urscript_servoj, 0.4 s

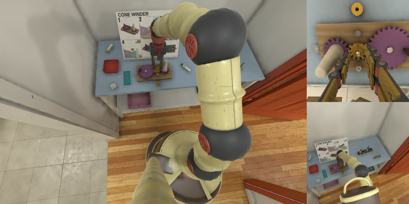R joints -30 20 23 86 0 51 9, 559 306 86, -1 0 -100, -35 94 0, 31. Torso joints 42. Camera 31 208 787, 35 8 -93, 23 -97 0
servoj([-0.5238, 0.3539, 0.4082, 1.4930, 0.0003, 0.8904, 0.1621])
rq_move(195)
set_torso([0.042])

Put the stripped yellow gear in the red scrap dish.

servoj([-0.5230, 0.3799, 0.4350, 1.4968, 0.0003, 0.8285, 0.1612])
